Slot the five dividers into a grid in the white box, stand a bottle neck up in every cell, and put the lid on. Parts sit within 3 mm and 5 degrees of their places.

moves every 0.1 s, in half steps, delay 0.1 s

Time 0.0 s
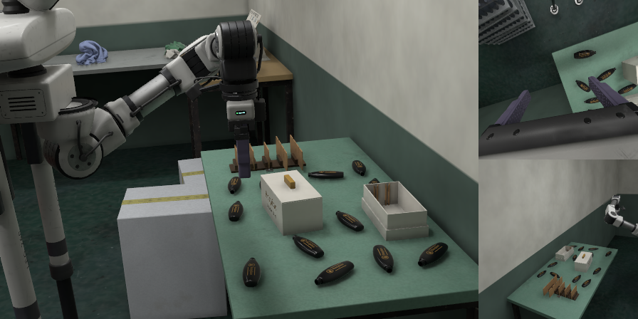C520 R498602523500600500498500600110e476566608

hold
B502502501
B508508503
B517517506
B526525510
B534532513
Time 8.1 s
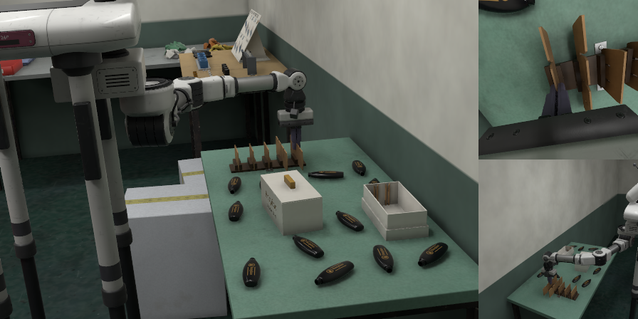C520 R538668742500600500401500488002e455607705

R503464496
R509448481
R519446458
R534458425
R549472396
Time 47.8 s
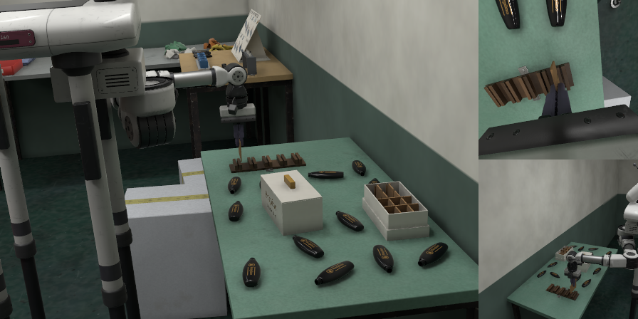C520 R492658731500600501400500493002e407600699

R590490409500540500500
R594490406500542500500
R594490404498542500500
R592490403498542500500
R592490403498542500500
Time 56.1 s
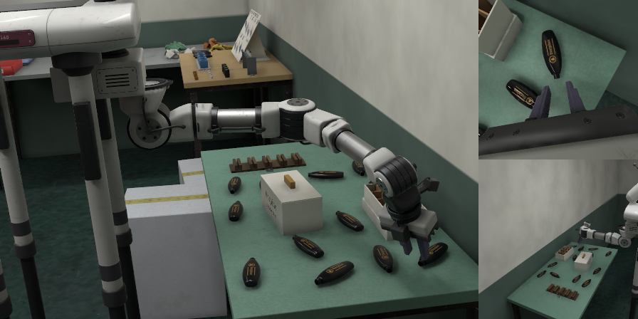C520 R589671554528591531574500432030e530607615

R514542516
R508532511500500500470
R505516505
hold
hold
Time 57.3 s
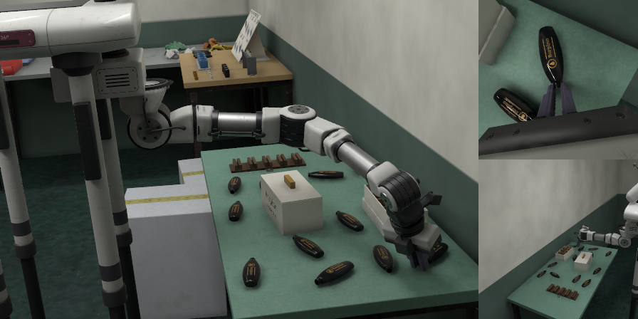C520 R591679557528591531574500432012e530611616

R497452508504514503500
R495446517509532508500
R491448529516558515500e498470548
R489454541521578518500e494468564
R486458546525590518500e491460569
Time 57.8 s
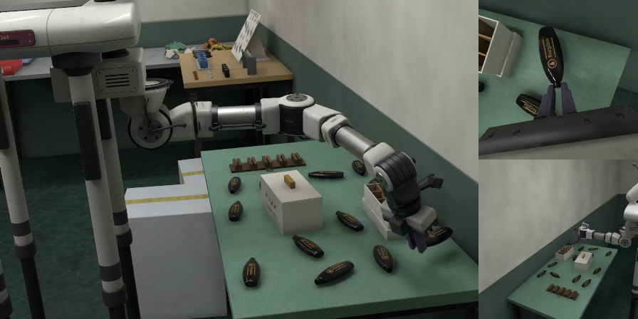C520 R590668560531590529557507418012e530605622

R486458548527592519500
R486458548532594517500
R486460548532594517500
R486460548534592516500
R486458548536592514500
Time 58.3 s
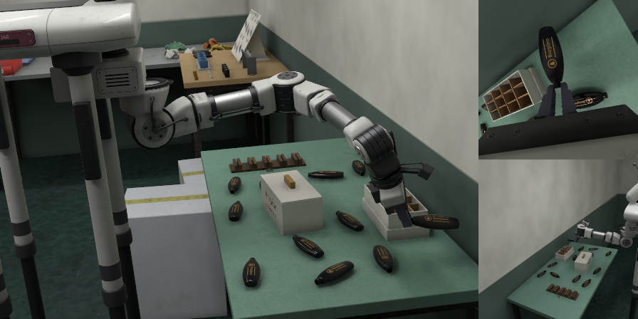C520 R587657572539589524479534408012e526593640

R486458548539592512500
R486458548539592512500
R486458548541592513500
R486458548541590511500
R486458546543590507500e459472556
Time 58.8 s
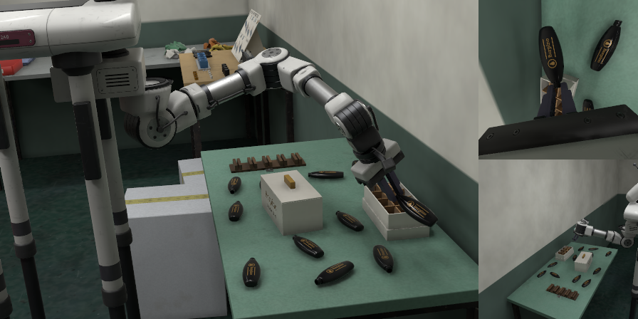C520 R583646584546587518420550467012e518581654

R486458546545590507500e460490558
R486458548548590506500e460502560
R486456548548588504500e456498560
R486458548550586504500e453492555
R486458546550586502500e453500553
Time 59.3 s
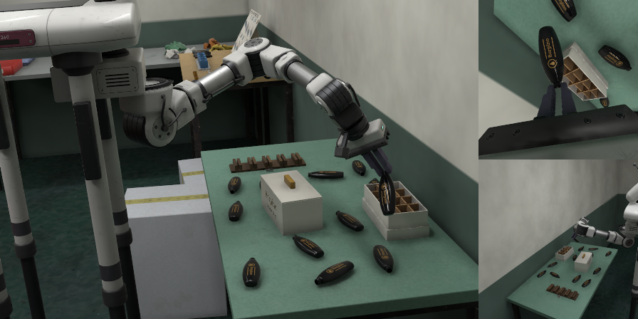C520 R580635596554583512425541551012e507577669

R486458546553586500500e447492550
R486460546551580500500e450498547
R490468537543564499500e462508536
R492478525531546499500e474510526
R498490514516524501500
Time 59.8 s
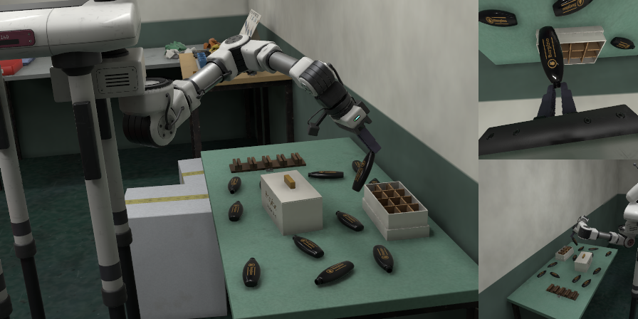C520 R576625607561579507479507598012e495576681

R499496504506508501500
hold
hold
hold
R509500497501500496500
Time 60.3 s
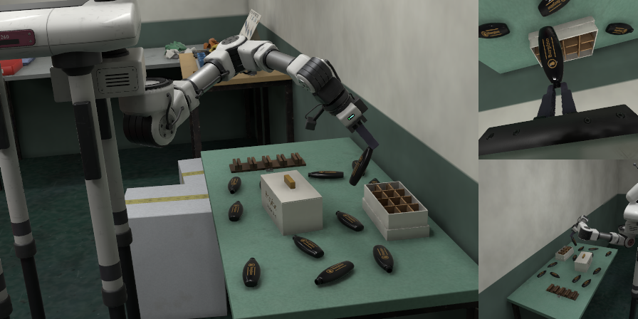C520 R576624609561579507490500599012e493577683

R521502493502500488500
R551504486502500474500
R578508478502500460500
R598510471504500450500
R600516469502500448500
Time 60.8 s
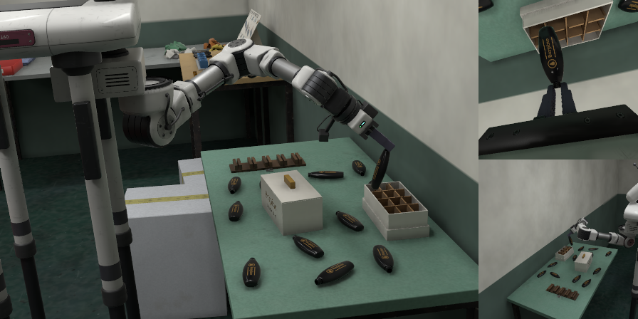C520 R588625606576565508489500599012e497579680

R577530474503500458500
R549546484500500472500
R523558494
R509564497e512554498
R502566500e508548499
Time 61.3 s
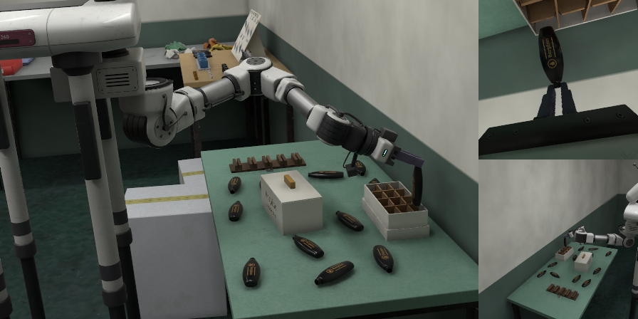C520 R602635602590543509489501599012e507591674

R500566500
R500558500
R498548500
R500534500
R500520500
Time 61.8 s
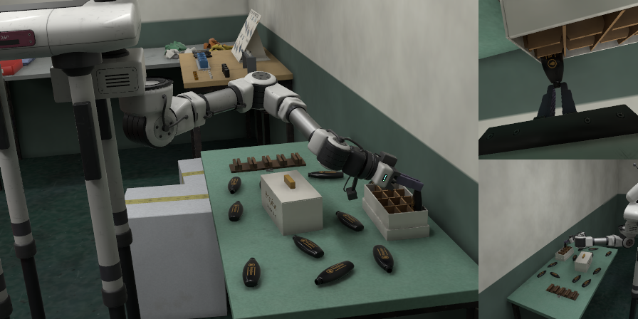C520 R602650602590543509489502599012e509601674

R500510500
hold
hold
R500502500500500500518
hold
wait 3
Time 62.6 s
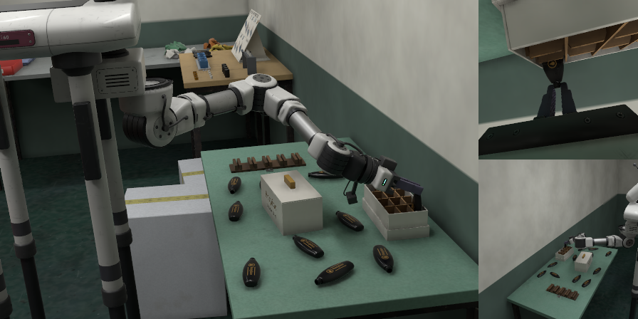C520 R602651601590542509489502599012e509603674

hold
R496490499
R488474498
R476464508494496501500
R463462527479490503500
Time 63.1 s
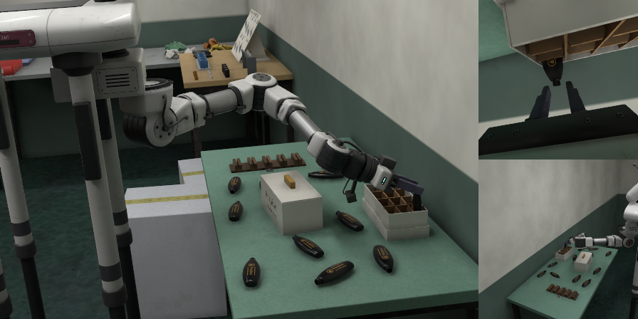C520 R601650601590543509489502599030e509601674

R450476557459482506500
R441500588438470508500
R436520609423460510500
R435526617417454513500
R432528619417450513500e360598565
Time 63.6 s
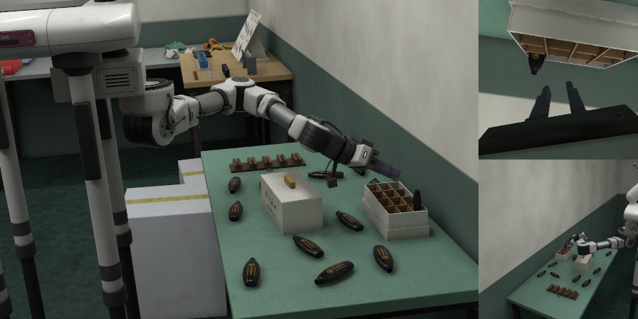C520 R589646618586551508469539587030e491608690

R432528621419448513500
R432528621421446516500
R432526621422444516500
R432526619424440516500
R432528619426438519500
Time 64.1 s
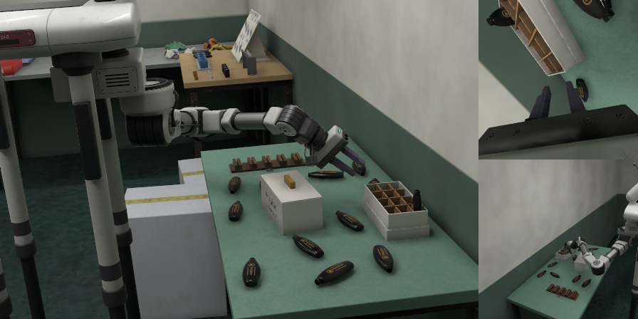C520 R571653648576565503436574520030e456630701

R432528619430436519500
R430528620432434519500
R430528618434432522500e430540479
R430528618436430522500e445532479
R432526619440430523500e458520485
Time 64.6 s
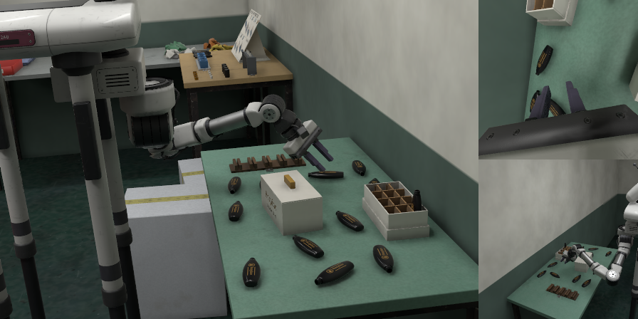C520 R553660678564577498438550440030e432643697

R432526619444428523500e465508490
R441522604452436523500e477502494
R453516578465450519500
R472510546480468511500
R489506520491486505500
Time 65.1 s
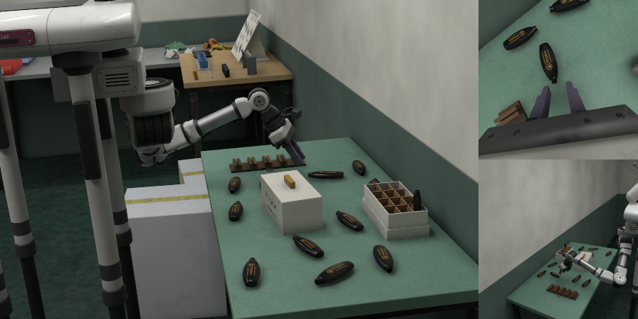C520 R538666705551586493479504402030e424646694

R497502506
hold
hold
R511518498
R521536495
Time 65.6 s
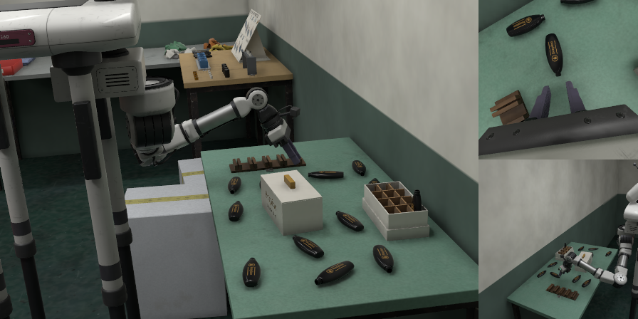C520 R536667708550586493485500401030e423646694

R530550493
R529550495
R523542496
R517530497502500502470
R509514497
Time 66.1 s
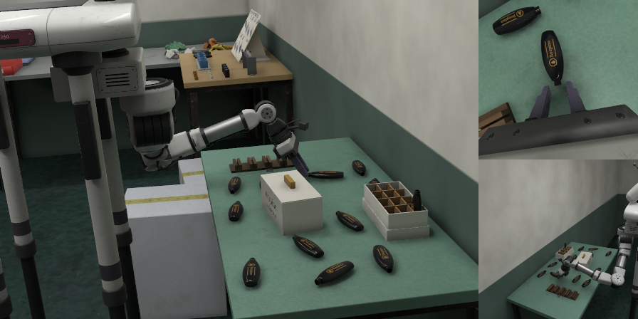C520 R542678706549587492485500401030e427649693

R504504499500500500500
hold
hold
hold
R500498500
R500484500
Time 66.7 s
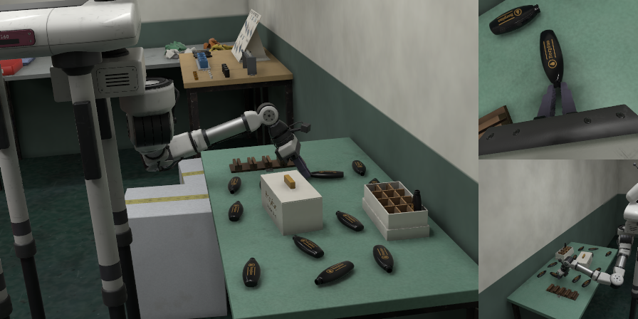C520 R543679706549587493485500401012e428650693

R501466496502504500500
R505448481509516497500
R512438461519530495500
R525436431535554494500
R534440404548574491500
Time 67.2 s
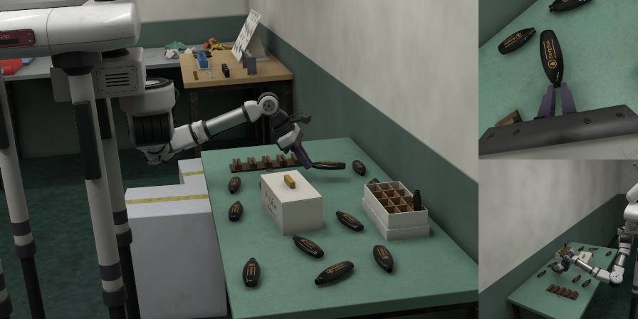C520 R545668701550586494471509405012e429645696

R540442387556586489500e539456522
R541442385558588489500e551450522
R541442383560588491500
R541442385560586491500
R541440385560586491500
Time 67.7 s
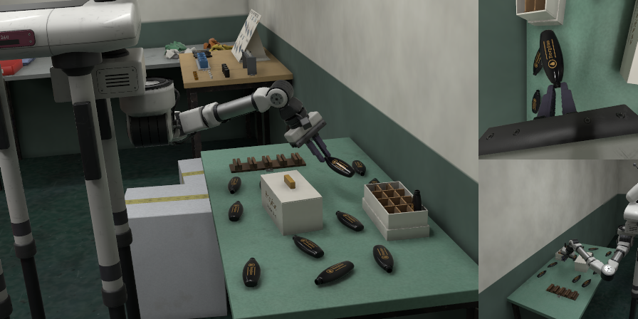C520 R555653673554584498421550464012e440632702

R539440385562586494500
R539442383563586496500
R541442385563584496500e603410486
R541442385563584496500
R541440385565584498500
